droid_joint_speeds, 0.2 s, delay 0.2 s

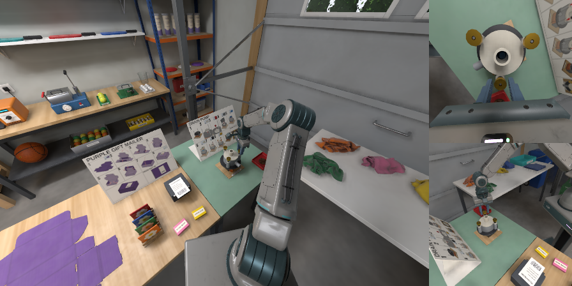R joints 35 49 30 90 -30 49 -90, 611 -146 155, 1 0 -100, 99 11 1, 34. Torso joints 604. Base. Camera 5 135 822, 72 -13 -68, -18 -98 0

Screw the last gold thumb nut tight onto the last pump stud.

[0.09, 0.06, 0.16, -0.01, -0.16, 0.09, -0.77, 0.69, -0.001, 0.000, 0.000, 0.00]
